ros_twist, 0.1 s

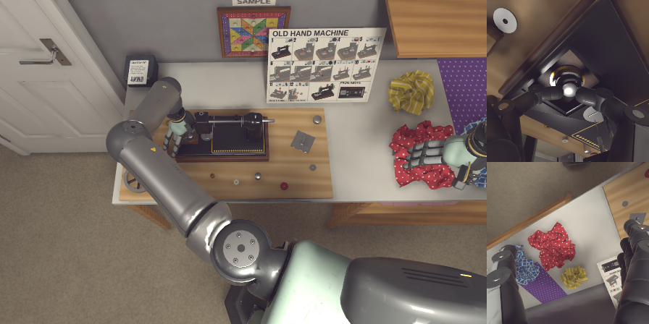R 469 -125 427, 0 0 -100, 0 100 0, 126, tips 0 -75 145, 23 74 147, 0 74 147, -23 74 147. L 419 616 66, 0 -12 -99, 92 -38 4, 13, tips 0 18 129, 23 -99 132, 0 -12 131, -23 -96 135. Base. Camera 34 208 1199, 31 15 -94, 41 -91 -1

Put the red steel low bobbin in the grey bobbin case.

right_twist: {linear: {x: 0.000, y: 0.000, z: 0.000}, angular: {x: 0.00, y: 0.00, z: 0.00}}
right_gripper: {position: 0.126}
right_thumb: {thumb_x: 0.000, thumb_y: 0.000, thumb_z: 0.000}
right_index: {index_x: 0.000, index_y: 0.000, index_z: 0.000}
right_middle: {middle_x: 0.000, middle_y: 0.000, middle_z: 0.000}
right_ring: {ring_x: 0.000, ring_y: 0.000, ring_z: 0.000}
left_twist: {linear: {x: -0.009, y: 0.002, z: 0.006}, angular: {x: 0.00, y: 0.00, z: 0.00}}
left_gripper: {position: 0.000}
left_thumb: {thumb_x: 0.000, thumb_y: 0.000, thumb_z: 0.000}
left_index: {index_x: 0.000, index_y: 0.000, index_z: 0.000}
left_middle: {middle_x: 0.000, middle_y: 0.000, middle_z: 0.000}
left_ring: {ring_x: 0.000, ring_y: 0.000, ring_z: 0.000}
cmd_vel: {linear: {x: 0.000, y: 0.000}, angular: {z: 0.00}}
